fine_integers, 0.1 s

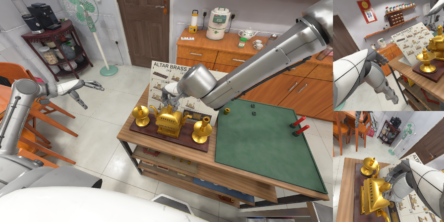R 501 125 212, 1 -1 -100, 61 79 0, 31, tips 15 27 134, 26 74 136, 7 74 136, -11 43 71. L 467 523 177, 25 -38 -89, -88 30 -38, 104, tips 9 10 133, 25 -112 135, 6 -113 135, -11 -113 131. Base. Camera 127 26 653, 60 19 -78, 30 -95 0
50054,12512,21173,10144,29633,-118,3082,1475,2728,13398,2556,7424,13557,725,7437,13572,-1060,4345,7094,46651,52337,17746,17033,-25308,7345,10370,875,1002,13306,2487,-11243,13486,648,-11262,13530,-1133,-11317,13131,0,0,0

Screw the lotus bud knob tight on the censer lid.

50092,12494,21184,3638,31227,-71,3035,1445,2743,13396,2558,7372,13557,725,7430,13575,-1063,4393,7102,46639,52363,17731,17034,-25303,7342,10370,875,1002,13306,2487,-11243,13486,648,-11262,13530,-1133,-11317,13131,-3,-2,-2
